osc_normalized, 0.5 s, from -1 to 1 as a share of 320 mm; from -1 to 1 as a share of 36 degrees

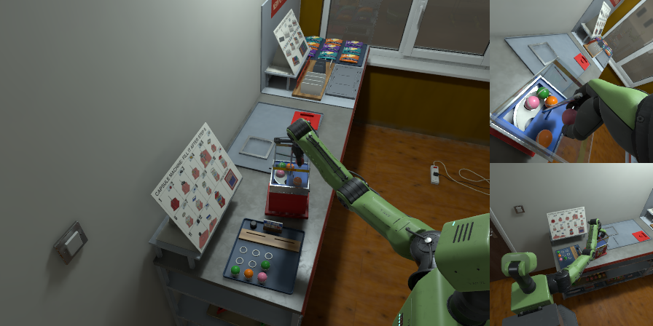R 500 -629 264, -19 11 -98, 19 -97 -14, 29, tips 15 24 124, 24 68 125, 6 68 125, -10 43 56. Base. Camera 335 426 1210, 26 -69 -67, -94 -34 -2

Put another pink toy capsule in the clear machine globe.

[0.005, -0.004, -0.024, 0.019, 0.000, -0.016, 0.24, -0.004, -0.045, 0.008, 0.003, 0.028, 0.004, 0.000, 0.025, 0.007, 0.000, 0.000, 0.000, 0.000, 0.000, 0.000]
